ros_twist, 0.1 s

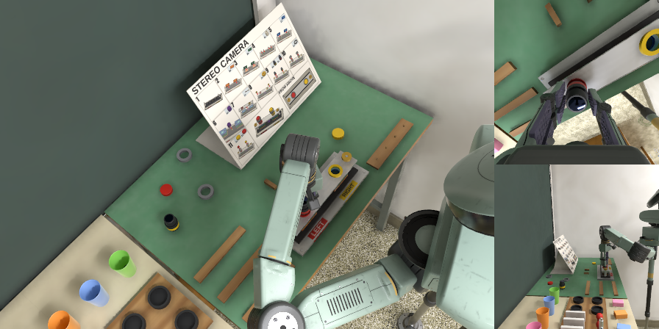R 528 -75 926, 0 0 -100, -76 -65 0, 39. Base. Camera 323 447 2007, 30 -45 -84, -91 -40 -11

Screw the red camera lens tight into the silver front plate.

twist: {linear: {x: 0.000, y: 0.000, z: 0.000}, angular: {x: 0.00, y: 0.00, z: 0.00}}
gripper: {position: 0.051}
cmd_vel: {linear: {x: 0.000, y: 0.000}, angular: {z: 0.00}}
